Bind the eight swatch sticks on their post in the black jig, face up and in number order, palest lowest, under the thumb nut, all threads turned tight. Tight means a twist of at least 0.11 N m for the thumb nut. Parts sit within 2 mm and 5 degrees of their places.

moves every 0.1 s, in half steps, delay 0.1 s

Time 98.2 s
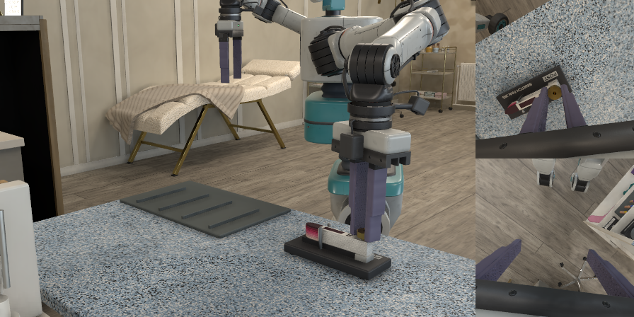C513 R498538672500600500473500404128e528483740 L550579456500600500543500410025e588497519

L500500500500602500500e508518501
L500500500500612500500
L500500500500612500500
L500500500500612500500
L500500500500612502500e508518501
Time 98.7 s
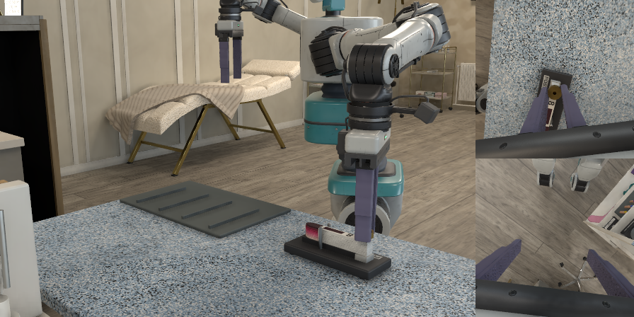C513 R498538672500600500473500404128e528483740 L550579456500600501451501413025e589500519

L500500500500612502500
L500500500498612500500
L500500500498614500500
L500500500500614502500e506514500
L500500500500612502500
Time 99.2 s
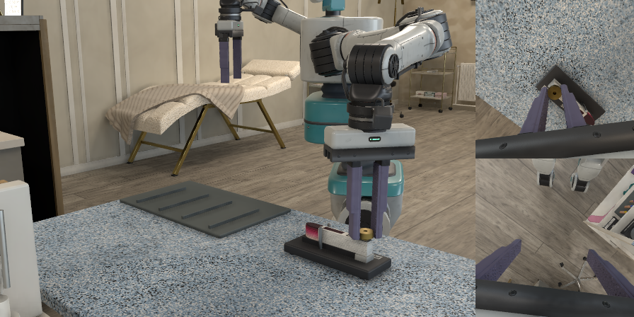C513 R498538672500600500473500404128e528483740 L551579456500600500400500500025e591503519

L500500500500612500500
L500500500500612500500e502512500
L500500500500612500500
L500500500500612502500
L500500500500612500500
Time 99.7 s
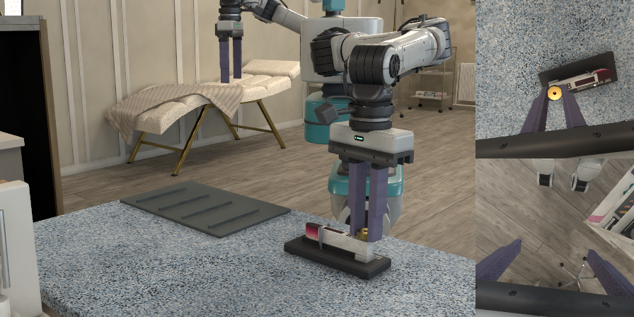C513 R498538672500600500473500404128e528483740 L551579456500600500450500587025e592506519

L498500500500612500500e500514498
L498500500500614500500
L498500500500614502500
L500500500500612500500
L500500500500612500500e498506498
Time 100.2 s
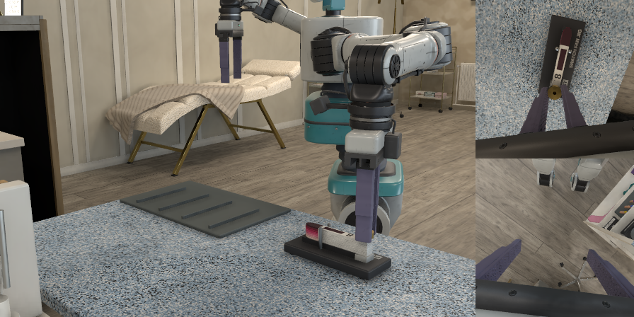C513 R498538672500600500473500404128e528483740 L551579456500600500551500586025e592508519

L498500500502612500500
L498500500502612500500
L498500502500614500500e502508500
L500500502500614502500
L500500500500586502500
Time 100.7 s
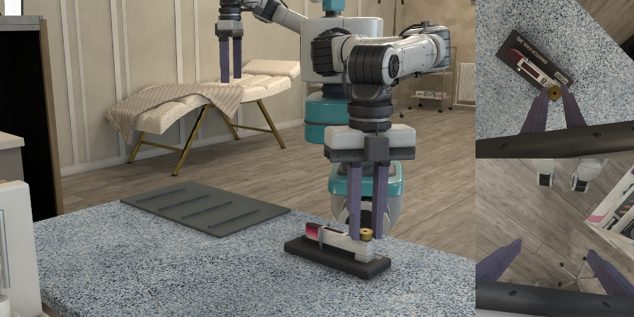C513 R498537672500600500474500404128e528483740 L551579456500600500600500497025e592509519

L500500500500542500500
hold
hold
L500500500500500500510
hold
hold
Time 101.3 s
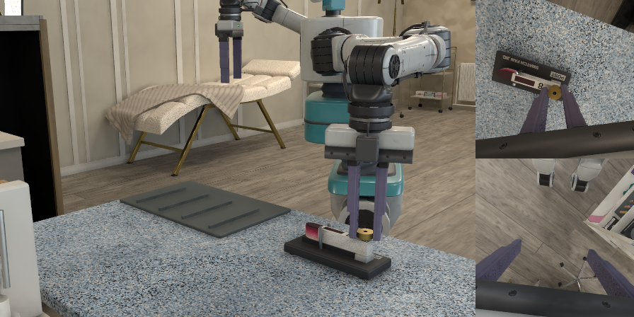C513 R498538672500600500473500404128e528483740 L551579456500600500595500468025e592509519

hold
hold
hold
L500500500500492500500
L500500500500452500500
L500500500500410500500e500500500
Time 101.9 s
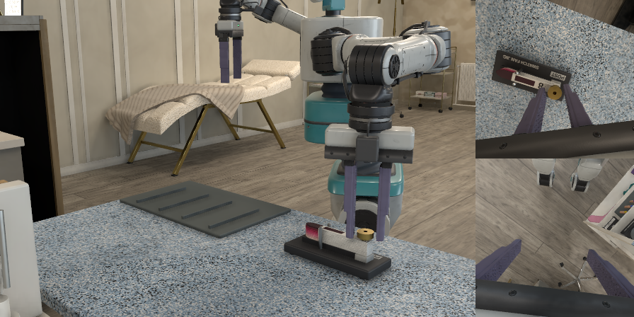C513 R498538672500600500473500404128e528483740 L551579456500600500596500470035e592509519

L500500500500392500500
L500500500500388500500
L500500500500388500500e500498500
L500500500500388500500
L500500500500386500500
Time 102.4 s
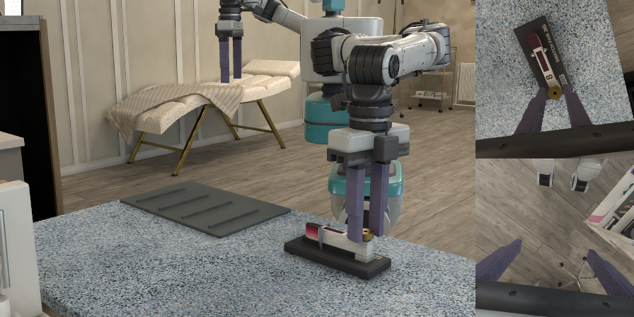C513 R498538672500600500473500404128e528483740 L551579456500600500579500561035e592508519

L500500500500386500500e500496500
L500500502500388500500
L500500500500388500500
L500500500500388500500e498494500
L500500500500388500500
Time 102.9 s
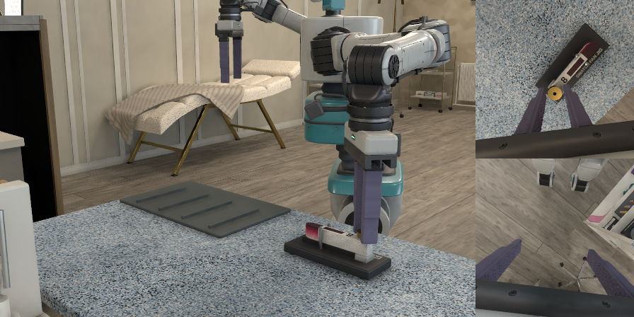C513 R498538672500600500473500404128e528483740 L551579456500600500486500599035e591506519

L500500500500388500500
L502498500500388500500e502492502
L500500500500388500500
L500500500500386500500e500496500
L500500500500386500500
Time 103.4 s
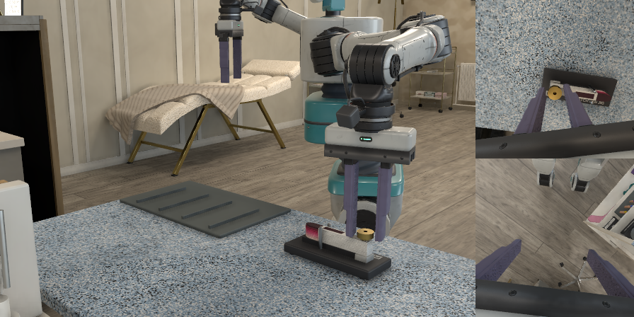C513 R498537672500600500473500404128e528483740 L551579456500600501407500536035e591504519

L500500500500388500500
L500500500500388498500e498492502
L498500500500388498500
L498500500500388500500
L500500500500388500500
